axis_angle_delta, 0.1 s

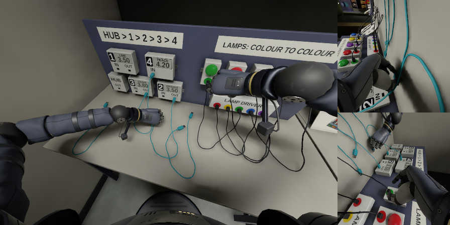R 470 -182 1059, 72 -19 -67, 26 97 0, 17, tips 15 24 124, 15 70 126, 6 43 74, -10 40 66, -22 39 60. L 529 61 834, 71 -22 -67, 30 96 0, 7, tips 15 -30 124, 16 -59 126, 6 -43 74, -10 -40 66, -21 -39 59. Base. Head 0 48. Camera 129 0 1321, 67 0 -74, 0 -100 0

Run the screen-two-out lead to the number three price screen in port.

right position: 0.0 0.0 0.0; gripper: 1.8; thumb: 0.0 0.0 0.0; index: 0.0 0.0 0.0; middle: 0.0 0.0 0.0; ring: 0.0 0.0 0.0; little: 0.1 0.0 0.0
left position: -0.1 0.0 0.2; gripper: 0.0; thumb: 0.1 -0.8 -0.2; index: 0.1 0.9 -0.3; middle: 0.0 -0.1 0.0; ring: 0.0 0.0 0.0; little: 0.0 0.0 0.0
base: 0.0 0.0 0.0
